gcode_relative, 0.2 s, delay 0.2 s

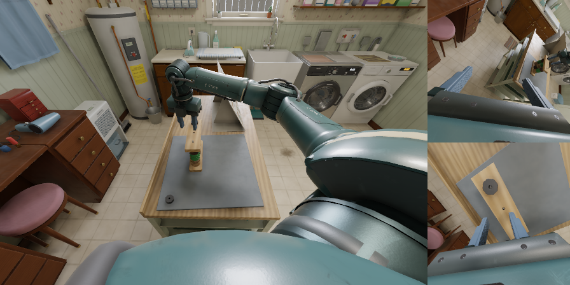R 558 -217 199, 5 -5 -100, -74 -67 0, 44. L 355 413 347, 65 -41 -64, -23 -91 35, 110. Base. Head -32 44. Camera 99 -44 573, 61 -38 -70, -54 -84 0

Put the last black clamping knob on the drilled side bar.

T1 G91 G1 X-21.3 Y21.3 Z-2.7 A-1.0 B-1.5 C8.3 S44.1
